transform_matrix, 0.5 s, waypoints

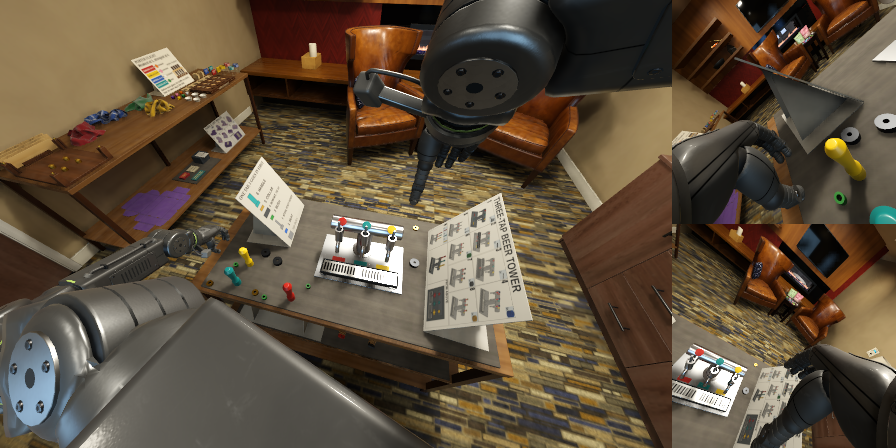R 407 57 569, 0 0 -100, 100 0 0, 81, tips 13 -10 103, 18 89 104, 3 90 105, -11 90 102, -24 88 86. L 306 597 140, 10 3 -99, -94 -31 -11, 36, tips 13 -15 105, 20 -64 106, 6 -64 106, -8 -34 55, -18 -33 50. Base. Camera 118 41 774, 56 31 -77, 49 -87 0
right matrix: 0.000 1.000 -0.002 0.407 1.000 0.000 -0.002 0.057 -0.002 -0.002 -1.000 0.569; gripper: 0.081; thumb: 0.013 -0.010 0.103; index: 0.018 0.089 0.104; middle: 0.003 0.090 0.105; ring: -0.011 0.090 0.102; little: -0.024 0.088 0.086
left matrix: 0.313 -0.944 0.105 0.306 -0.950 -0.312 0.029 0.597 0.005 -0.109 -0.994 0.140; gripper: 0.036; thumb: 0.013 -0.015 0.105; index: 0.020 -0.064 0.106; middle: 0.006 -0.064 0.106; ring: -0.008 -0.034 0.055; little: -0.018 -0.033 0.050
base: 0.000 0.000 0.000

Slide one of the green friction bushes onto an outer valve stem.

right matrix: 0.000 1.000 -0.003 0.408 1.000 0.000 0.000 0.057 0.000 -0.003 -1.000 0.569
left matrix: 0.371 -0.929 -0.008 0.303 -0.929 -0.371 0.001 0.585 -0.004 0.007 -1.000 0.021; thumb: 0.013 -0.014 0.105; little: -0.018 -0.033 0.049
